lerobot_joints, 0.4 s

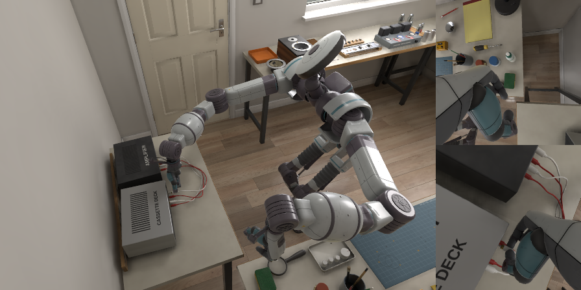R joints 110 13 -78 61 82 -87 145, 901 80 66, 7 71 -70, -14 -69 -71, 0, tips 24 45 132, 27 69 135, 9 56 78. L joints 121 74 -66 84 95 -110 134, 707 577 331, 34 -61 -72, 41 -59 70, 16, tips 24 -33 133, 25 -84 135, 8 -54 93. Torso joints 349. Base. Camera 943 1005 1277, -20 -68 -70, -95 32 -4
{"right_j1.pos": 110.3, "right_j2.pos": 13.4, "right_j3.pos": -77.6, "right_j4.pos": 61.5, "right_j5.pos": 81.7, "right_j6.pos": -87.2, "right_j7.pos": 145.1, "right_grip.pos": 0, "right_thumb_x.pos": 24.0, "right_thumb_y.pos": 45.0, "right_thumb_z.pos": 132.0, "right_index_x.pos": 27.3, "right_index_y.pos": 68.7, "right_index_z.pos": 135.1, "right_middle_x.pos": 8.7, "right_middle_y.pos": 56.2, "right_middle_z.pos": 78.2, "left_j1.pos": 121.4, "left_j2.pos": 73.7, "left_j3.pos": -65.7, "left_j4.pos": 83.5, "left_j5.pos": 94.6, "left_j6.pos": -109.9, "left_j7.pos": 133.9, "left_grip.pos": 13, "left_thumb_x.pos": 23.9, "left_thumb_y.pos": -32.5, "left_thumb_z.pos": 133.2, "left_index_x.pos": 25.5, "left_index_y.pos": -83.6, "left_index_z.pos": 135.3, "left_middle_x.pos": 8.4, "left_middle_y.pos": -53.9, "left_middle_z.pos": 92.7, "t1.pos": 349.5, "forward.pos": 0.0, "left.pos": 0.0, "turn_left.pos": 0.0}

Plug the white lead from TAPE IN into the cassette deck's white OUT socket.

{"right_j1.pos": 110.5, "right_j2.pos": 12.4, "right_j3.pos": -77.4, "right_j4.pos": 58.9, "right_j5.pos": 81.4, "right_j6.pos": -86.9, "right_j7.pos": 143.8, "right_grip.pos": 0, "right_thumb_x.pos": 27.2, "right_thumb_y.pos": 64.2, "right_thumb_z.pos": 121.1, "right_index_x.pos": 31.9, "right_index_y.pos": 48.7, "right_index_z.pos": 121.6, "right_middle_x.pos": 8.7, "right_middle_y.pos": 56.3, "right_middle_z.pos": 78.1, "left_j1.pos": 121.4, "left_j2.pos": 73.7, "left_j3.pos": -65.7, "left_j4.pos": 83.5, "left_j5.pos": 94.6, "left_j6.pos": -109.9, "left_j7.pos": 133.9, "left_grip.pos": 13, "left_thumb_x.pos": 24.0, "left_thumb_y.pos": -32.6, "left_thumb_z.pos": 133.2, "left_index_x.pos": 25.4, "left_index_y.pos": -84.1, "left_index_z.pos": 135.2, "left_middle_x.pos": 8.4, "left_middle_y.pos": -54.1, "left_middle_z.pos": 92.3, "t1.pos": 349.5, "forward.pos": 0.1, "left.pos": 0.0, "turn_left.pos": 0.0}
